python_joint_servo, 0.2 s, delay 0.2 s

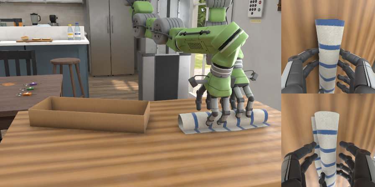R joints -14 35 38 22 125 147 -44, 562 -56 50, -31 0 -95, -95 0 31, 60, tips 19 -38 146, 18 38 147, -18 38 146, -18 -38 147. L joints -21 -8 50 71 133 118 -20, 548 55 36, 32 1 -95, 95 1 32, 45, tips 18 32 146, 18 -29 145, -18 -30 146, -18 31 146. Torso joints 707. Base. Camera 1277 -434 340, -94 20 -28, 21 98 0
right.servo_j([-0.249, 0.616, 0.655, 0.385, 2.189, 2.565, -0.771])
right.gripper.move(0.060)
right.move_thumb(0.019, -0.038, 0.146)
right.move_index(0.018, 0.038, 0.147)
right.move_middle(-0.018, 0.038, 0.146)
right.move_ring(-0.018, -0.038, 0.147)
left.servo_j([-0.360, -0.141, 0.877, 1.246, 2.326, 2.056, -0.352])
left.gripper.move(0.045)
left.move_thumb(0.018, 0.032, 0.146)
left.move_index(0.018, -0.029, 0.145)
left.move_middle(-0.018, -0.030, 0.146)
left.move_ring(-0.018, 0.031, 0.146)
torso.move(0.707)
base.move(0.000, 0.000, 0.000)

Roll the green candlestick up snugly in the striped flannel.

right.servo_j([-0.287, 0.195, 0.927, 0.782, 2.204, 2.438, -0.656])
right.gripper.move(0.059)
right.move_thumb(0.018, -0.037, 0.146)
right.move_middle(-0.018, 0.038, 0.147)
left.servo_j([-0.292, 0.184, 0.874, 0.816, 2.233, 2.398, -0.605])
left.gripper.move(0.031)
left.move_thumb(0.018, 0.014, 0.141)
left.move_index(0.018, -0.006, 0.139)
left.move_middle(-0.018, -0.006, 0.139)
left.move_ring(-0.018, 0.005, 0.138)
torso.move(0.705)
